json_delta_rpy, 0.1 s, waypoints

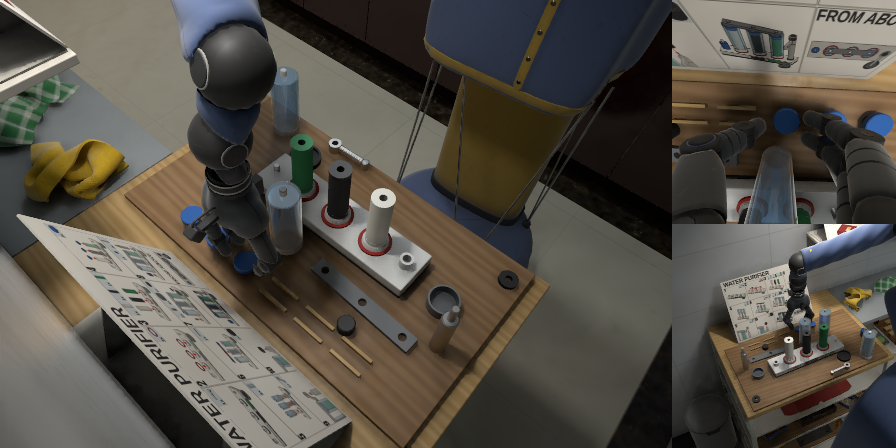R 797 -127 60, 0 0 -100, -9 -100 0, 47, tips 0 -35 177, 15 34 178, -15 34 178. Camera 1069 230 760, -48 -32 -82, -60 80 4

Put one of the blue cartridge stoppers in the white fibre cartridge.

{"arm": {"position": {"x": 0.0, "y": -0.5, "z": -14.8}, "rotation": {"roll": 0.0, "pitch": 0.0, "yaw": -0.2}, "thumb": {"thumb_x": 0.0, "thumb_y": 0.3, "thumb_z": 0.0}, "index": {"index_x": 0.0, "index_y": 0.1, "index_z": -0.1}, "middle": {"middle_x": 0.0, "middle_y": 0.1, "middle_z": -0.1}}}
